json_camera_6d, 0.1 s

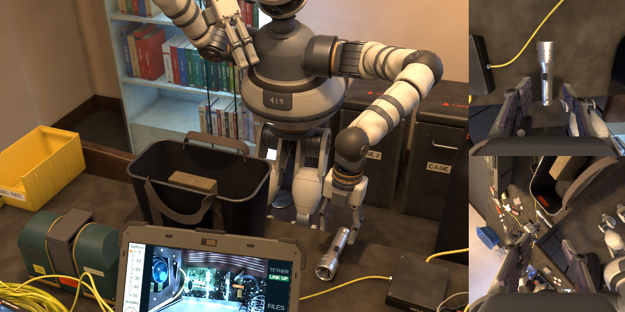R 21 -216 1186, 37 92 11, -21 -3 98, 56. L 238 166 1194, -1 82 57, -89 -26 36, 56. Camera 900, -5 -83 -55
{"right": {"position": [0.021, -0.216, 1.186], "rotation": [-0.903, 0.389, -0.182, -0.212, -0.035, 0.977], "gripper": 0.056}, "left": {"position": [0.238, 0.166, 1.194], "rotation": [-0.446, 0.506, -0.738, -0.895, -0.257, 0.365], "gripper": 0.056}}

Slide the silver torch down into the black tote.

{"right": {"position": [0.021, -0.216, 1.186], "rotation": [-0.903, 0.389, -0.183, -0.213, -0.035, 0.976], "gripper": 0.056}, "left": {"position": [0.239, 0.190, 1.211], "rotation": [-0.439, 0.508, -0.741, -0.899, -0.253, 0.359], "gripper": 0.056}}
